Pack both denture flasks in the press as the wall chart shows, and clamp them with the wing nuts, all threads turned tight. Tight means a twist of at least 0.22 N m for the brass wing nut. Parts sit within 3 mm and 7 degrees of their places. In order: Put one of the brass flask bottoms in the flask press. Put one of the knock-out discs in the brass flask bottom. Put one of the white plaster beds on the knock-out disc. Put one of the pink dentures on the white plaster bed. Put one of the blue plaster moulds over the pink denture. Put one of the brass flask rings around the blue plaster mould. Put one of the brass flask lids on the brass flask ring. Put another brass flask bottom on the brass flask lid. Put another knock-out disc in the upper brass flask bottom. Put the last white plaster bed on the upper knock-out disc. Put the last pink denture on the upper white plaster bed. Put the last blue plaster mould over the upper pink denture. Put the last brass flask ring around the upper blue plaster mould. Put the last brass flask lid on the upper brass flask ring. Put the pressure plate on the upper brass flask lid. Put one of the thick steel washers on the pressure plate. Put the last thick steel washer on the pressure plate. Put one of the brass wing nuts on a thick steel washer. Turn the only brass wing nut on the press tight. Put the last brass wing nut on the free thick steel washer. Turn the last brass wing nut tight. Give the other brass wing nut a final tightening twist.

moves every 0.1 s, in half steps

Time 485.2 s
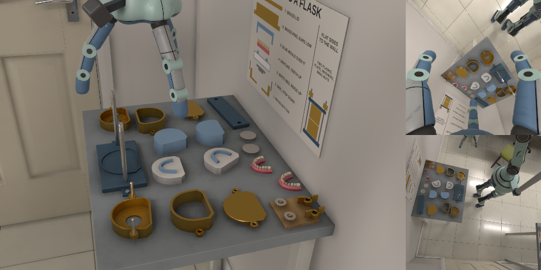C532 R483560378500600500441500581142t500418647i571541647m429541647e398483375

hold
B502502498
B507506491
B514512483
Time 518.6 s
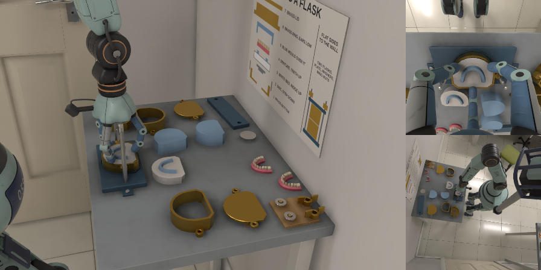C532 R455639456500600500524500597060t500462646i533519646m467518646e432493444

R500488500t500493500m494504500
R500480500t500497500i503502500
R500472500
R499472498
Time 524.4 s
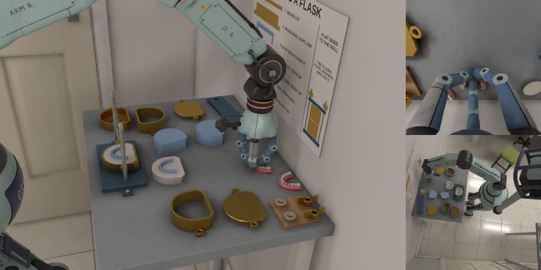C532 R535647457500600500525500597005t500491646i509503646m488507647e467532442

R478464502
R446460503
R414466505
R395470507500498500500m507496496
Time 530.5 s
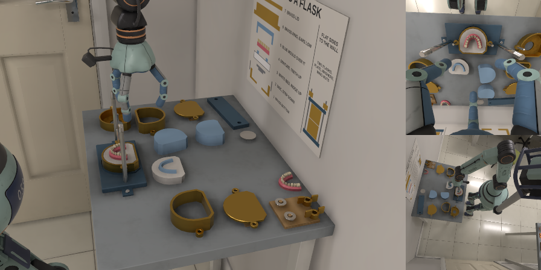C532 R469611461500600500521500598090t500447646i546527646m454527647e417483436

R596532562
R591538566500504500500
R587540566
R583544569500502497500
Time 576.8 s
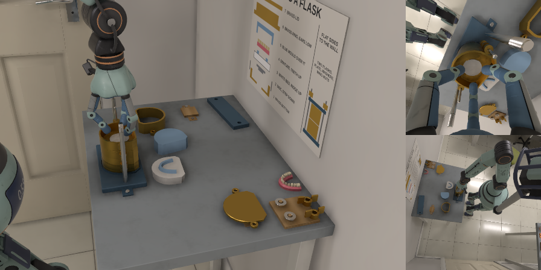C532 R457622456503600501596496529037t500473647i523513646m477513647e416483436

R500468500t500501500
R500480500
R500490500
hold
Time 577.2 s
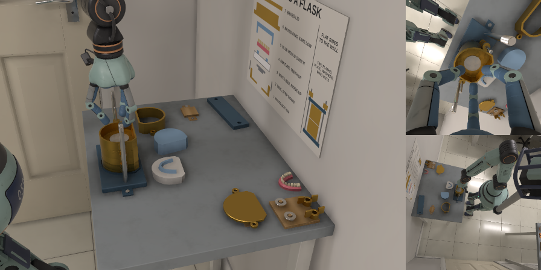C532 R456617456503600501596496529036t500474647i523513646m477513647e412481434

hold
hold
R515496496500516500500t500487500i510506501m489506500
R532492492501536502500t500476500i521512501m479512500
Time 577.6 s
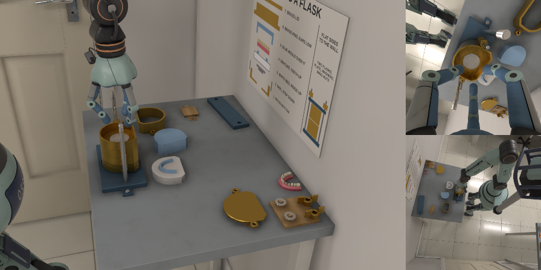C532 R459616455503600501598497521048t500467647i527516647m472516647e412481434

R550488488501558502500t500477500i520512500m480512500
R564488484500574503500
R573496482500584503500
R573512482501584502500t500498500
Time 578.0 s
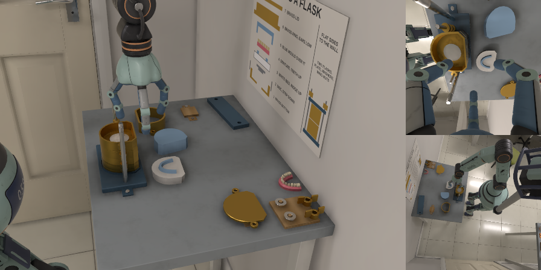C532 R473615452501600500594499465086t500449647i544526646m456526647e418484434

R569546483501580502500
R557578485500568503500i501500500m499500500
R537588491498544501500
R517582496499520498500
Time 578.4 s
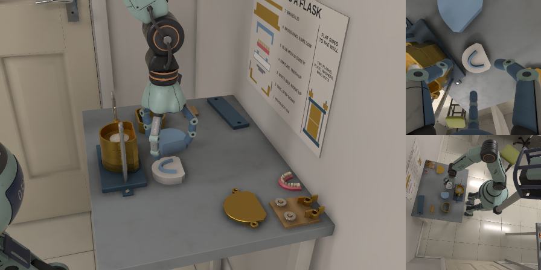C532 R483631449499600500571500429087t500448647i545526646m455526647e436493437

R504558499500506497500
R500534500
R500516500
hold
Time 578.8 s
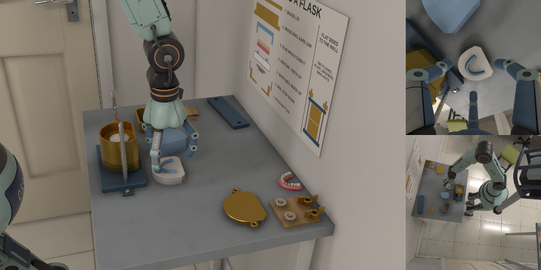C532 R484637449500600500570500428088t500448647i545526646m455526647e442499439

hold
hold
hold
R498510501t500505500i495498500m504497500
R498522501
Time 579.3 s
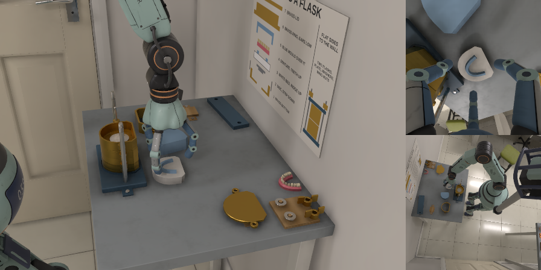C532 R483639449500600500570500428083t500451647i543525646m457525647e443499439

R500528500t500505500i496497500m504498500
R500528500t500505500i496497500m504498500
R500520500t500505500i496497500m504498500
R500510500t500505500i496498500m504498500
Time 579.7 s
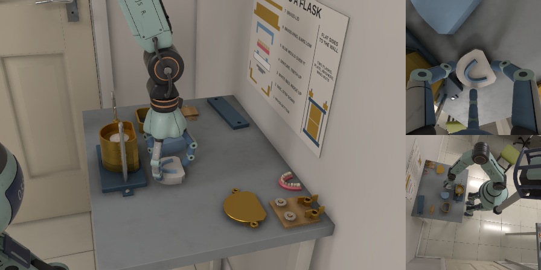C532 R483644449500600500570500428072t500457647i538522646m461522647e446503440

Rt500505500i496498500m504497500
Rt500501500i496498500m504497500
R500500500i496498500m505497500
Rt500504499m504498499
Rt500508498i494496498m507497498
Ri494496499
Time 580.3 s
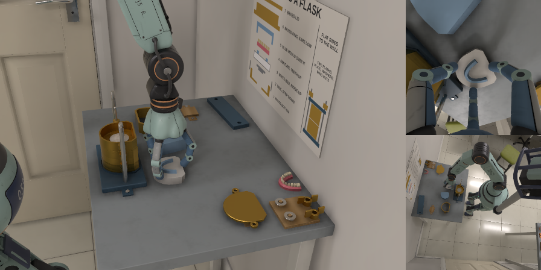C532 R483644449500600500570500428063t500461646i534520646m466520646e446503440

Rt500507499i492496498m508496498
Rt500505500i492496499m508496499
Rt500506499i491495498m509495498
Rt500506499i489494498m510494498
Rt500507498i488494497m511494497
Rt500508498i487493497m513493497
Rt500509497i487493496
hold
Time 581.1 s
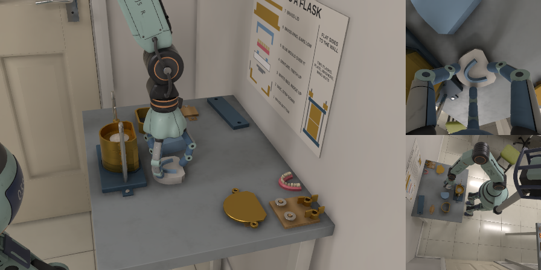C532 R483644449500600500570500428058t500464646i533518646m467519646e446502440

R500500500
R498482501
R498458501
R497432503
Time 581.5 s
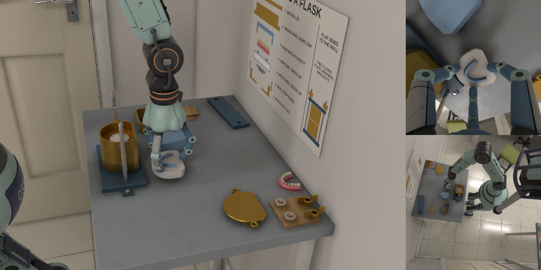C532 R483638449500600500570500428058t500464646i533518646m467518646e443500439

R495414507
R487406518
R477410529
R457426539500498500500
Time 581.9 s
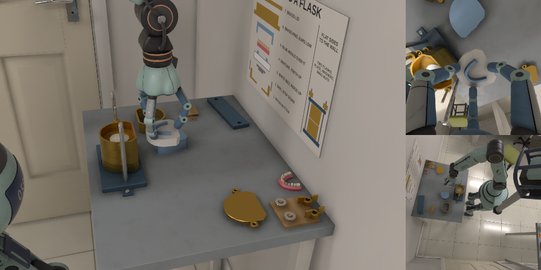C532 R479618454501600500570499429058t500464646i533519646m467518646e428489437

R438446544
R418468525500498503500
R406486498500498503500
R415504484
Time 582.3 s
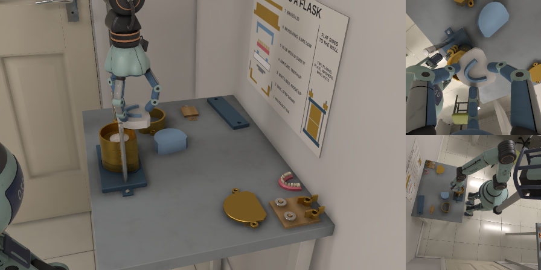C532 R461612458500600500571499430058t500464646i533519646m467518646e414482435

R434514481
R466520489
R488520497
R497512500
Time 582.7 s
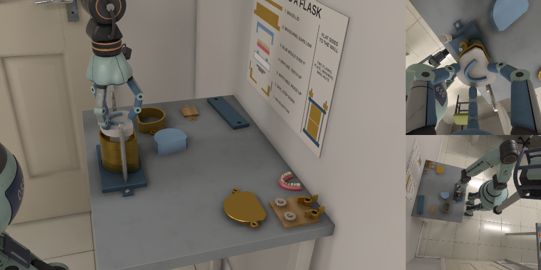C532 R454617456500600500571500430058t500464646i533519646m467518646e411481434

hold
hold
hold
hold
R500502500
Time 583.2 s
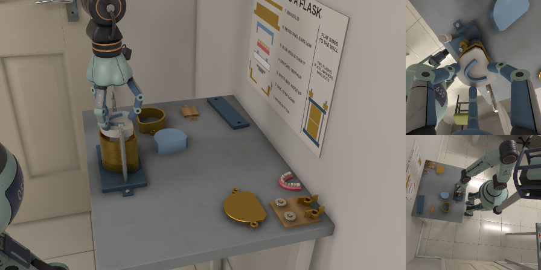C532 R454617456500600500571500430058t500464646i533519646m467518646e412481434

R500506500
R500510497502502499500
R500510497
R500510500
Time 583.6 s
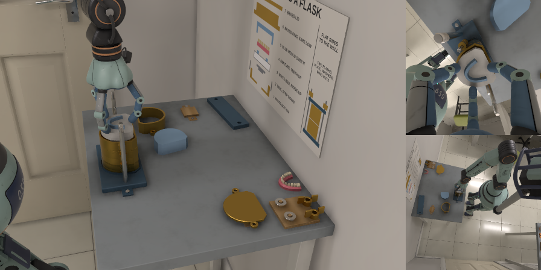C532 R454619455500600500570500429058t500464646i533519646m467518646e413482435

R500510500
R500510500
R500510500
R500512500
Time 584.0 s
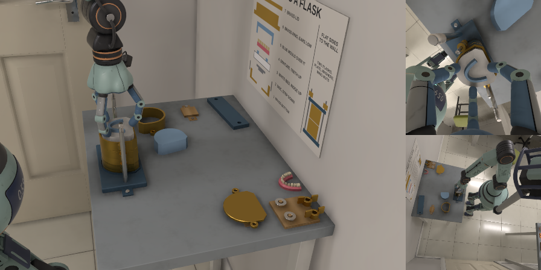C532 R454621456500600500570500429058t500464646i533519646m467518646e415483436

R500510500
R500508500
R500508500
R500510500
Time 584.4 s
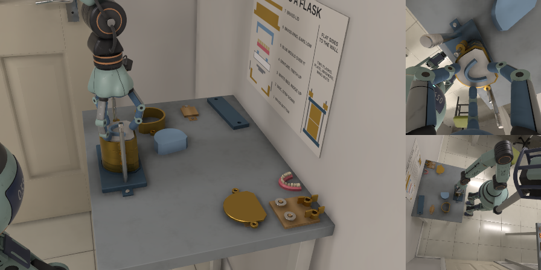C532 R455623456500600500571500429058t500464646i533519646m467518646e418484437

R500508500
R500498500
hold
hold
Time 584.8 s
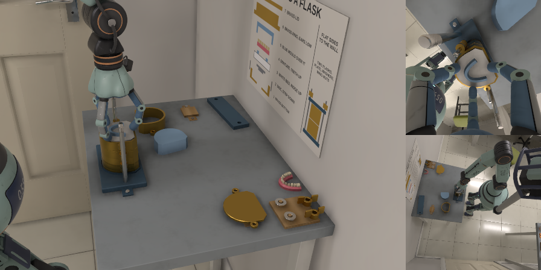C532 R455623455500600500571500429058t500464646i533519646m467518646e418484437

hold
hold
hold
R498502501t500508498
Rt500503499i493497498m506498498
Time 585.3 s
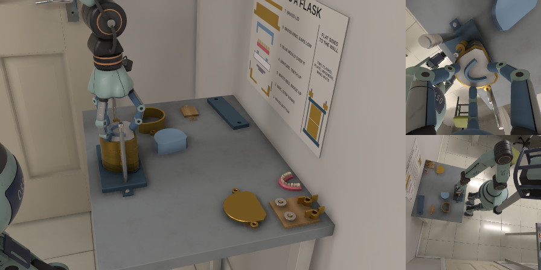C532 R454623456500600500571500429058t500464646i533519646m467518646e418484437

Rt500495501i501501500m498502500
R500498500t500492501i505504500m494504500
R500494500t500491501i506504501m493505501
R500488500t500495500
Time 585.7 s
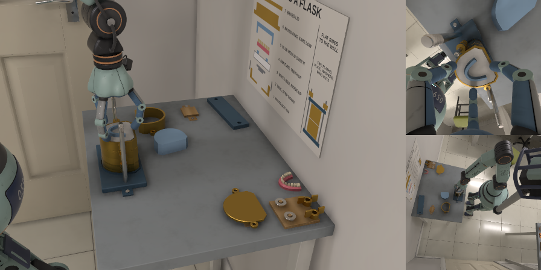C532 R454623456500600500570500429071t500456647i538522647m462522647e417484437

R500478500i502501500m498502500
R500472500
R499474498
R500478500
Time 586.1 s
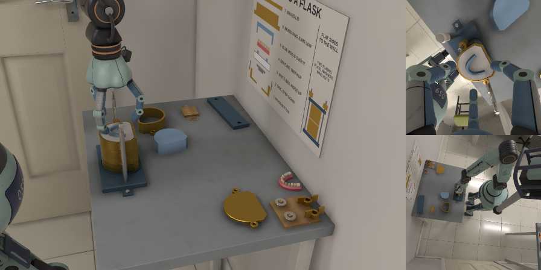C532 R454617455500600500570500429074t500455646i539522647m461523646e412481434

R500484500
R500492500
hold
hold
hold
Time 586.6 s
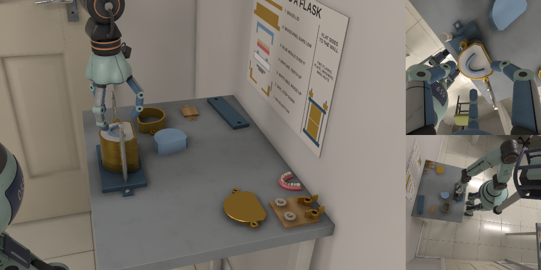C532 R454615455500600500570500429074t500455646i539522647m461523646e410481433

R510478500t500512500i490494500m510494500
R523460497500500497500
R554464490501500494500t500512500i490494500m510494500
R586478485502498493500t500511500i489494500m510494500
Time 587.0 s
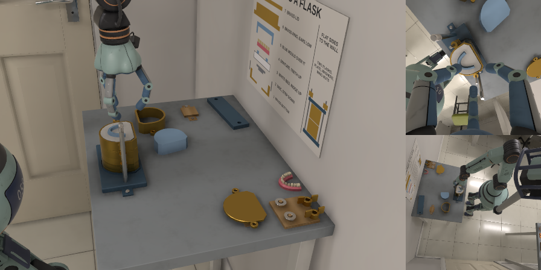C532 R463609454503600501571498429050t500468646i529516647m471517646e408480432

R607498483502498490500t500502499i497498499m503498499
R611514482503500488500t500506498i492495497m508495497
R613526481503500488500t500501500i499499500m501500500
R613532481504500486500t500505500i494497499m505497499
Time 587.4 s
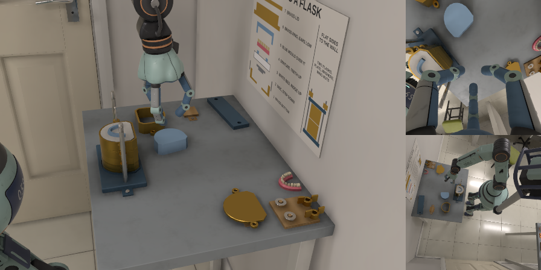C532 R487612450511599504571495430037t500474646i522513646m477514645e421485433

R611534482503500485500t500507498i491495497m508495497
R614536483502498486500t500500501i499500500m500500501
R614538483502498486500t500503499i496498499m503498499
R611538482503500488500t500498501i502501502m498501502
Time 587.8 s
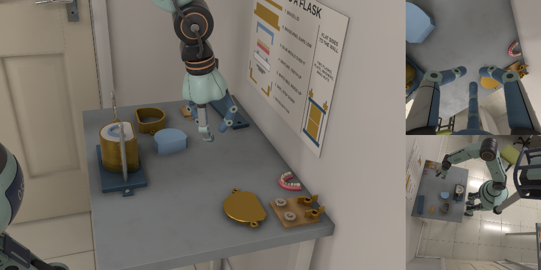C532 R512620446519598506571490430027t500477645i517510644m481511645e438494434

R610538481504500486500t500498501i504502502m498501502
R609540482503500485500
R610546484502500486500
R604552486503498488500
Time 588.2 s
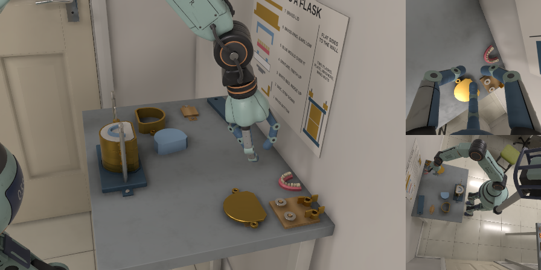C532 R533628443527596508570486430034t500475646i521512646m479512647e453508432

R585554488504498489500
R562552491502500490500
R535542495
R514530499
